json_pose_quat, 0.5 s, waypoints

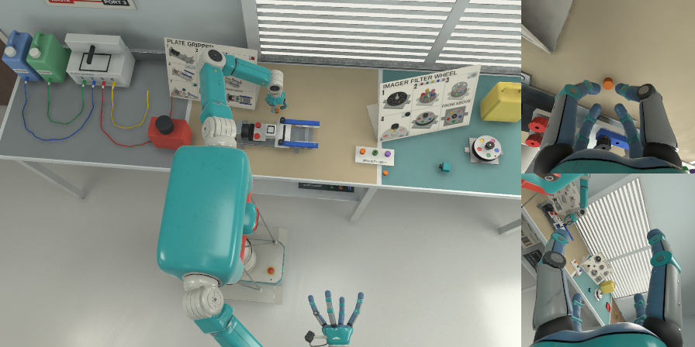R 419 -233 532, -10 99 -7, 92 12 37, 126, tips 0 -73 123, 72 0 123, 0 72 123, -72 0 123. L 165 619 61, 1 0 -100, 26 96 0, 32, tips 0 23 124, 23 0 123, 0 -23 123, -23 0 123. Base. Camera 290 -315 1814, -9 32 -94, 99 10 -6
{"right": {"position": [0.419, -0.233, 0.532], "rotation": [0.411, -0.382, -0.626, -0.542], "gripper": 0.126, "thumb": [0.000, -0.073, 0.123], "index": [0.072, 0.000, 0.123], "middle": [0.000, 0.072, 0.123], "ring": [-0.072, 0.000, 0.123]}, "left": {"position": [0.165, 0.619, 0.061], "rotation": [0.004, 0.134, 0.991, -0.001], "gripper": 0.032, "thumb": [0.000, 0.023, 0.124], "index": [0.023, 0.000, 0.123], "middle": [0.000, -0.023, 0.123], "ring": [-0.023, 0.000, 0.123]}, "base": [0.000, 0.000, 0.000]}

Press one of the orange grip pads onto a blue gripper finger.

{"left": {"position": [0.165, 0.619, 0.016], "rotation": [0.002, 0.134, 0.991, 0.006], "gripper": 0.034, "middle": [0.000, -0.024, 0.124]}}
